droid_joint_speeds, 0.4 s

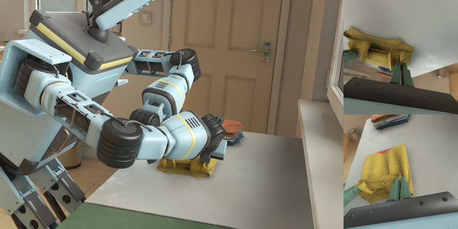R joints 102 26 -81 89 -73 56 -43, 510 32 50, -15 71 -69, 99 11 -11, 4. L joints 128 -13 -115 96 -82 109 12, 374 28 50, 14 71 -69, -99 10 -9, 5. Torso joints 336. Base. Camera 735 -1298 524, -25 94 -24, 96 27 6

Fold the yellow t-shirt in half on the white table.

[0.01, 0.00, 0.00, 0.00, 0.00, 0.00, 0.01, 1.00, 0.02, -0.01, -0.01, 0.00, 0.01, -0.02, 0.00, 0.94, -0.001, 0.000, 0.000, 0.000]
